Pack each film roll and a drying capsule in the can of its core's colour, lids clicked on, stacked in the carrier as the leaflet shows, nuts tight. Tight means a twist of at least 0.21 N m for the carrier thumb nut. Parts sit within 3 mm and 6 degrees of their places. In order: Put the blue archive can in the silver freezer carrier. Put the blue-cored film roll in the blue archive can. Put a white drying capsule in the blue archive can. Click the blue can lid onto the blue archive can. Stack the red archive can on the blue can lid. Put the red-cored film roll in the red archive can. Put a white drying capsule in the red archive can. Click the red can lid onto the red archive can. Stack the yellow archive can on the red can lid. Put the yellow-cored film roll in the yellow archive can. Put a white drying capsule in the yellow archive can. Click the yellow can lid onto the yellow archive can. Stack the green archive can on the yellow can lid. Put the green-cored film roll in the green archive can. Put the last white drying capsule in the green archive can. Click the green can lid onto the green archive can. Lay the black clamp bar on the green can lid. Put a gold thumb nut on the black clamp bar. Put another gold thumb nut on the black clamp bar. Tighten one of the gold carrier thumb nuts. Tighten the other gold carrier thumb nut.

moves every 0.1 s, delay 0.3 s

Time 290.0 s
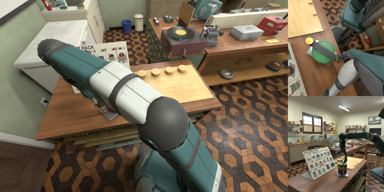C556 R434603326469580551542559431096t515480619i522610621m504609622e507548266 E530556

R519509499501557501500i500508497m502509499
R519510494501556501500i500509497m502510499
R517510490501556501500i500509496m503510498
R514511487500556500500m503510498
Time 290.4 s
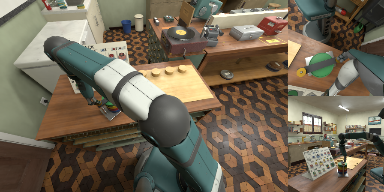C556 R444602327518580557477560423096t515480619i521610621m503610621e508548267 E530556

R511511484499556499500i501509495m503510498
R506511482499556499500i500509495
R502511480498556499500m503510498
R497510480498556498500
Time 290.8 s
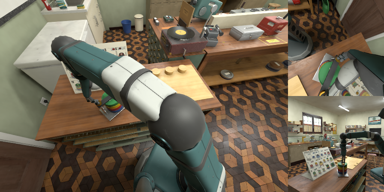C556 R451602320554580526427560467096t515480619i521612621m503613621e512545266 E530556

R493510481497556498500m502511498
R489510483497556498500i499508496
R486509485497556498500m502512498
R482509489496556497500m502513498
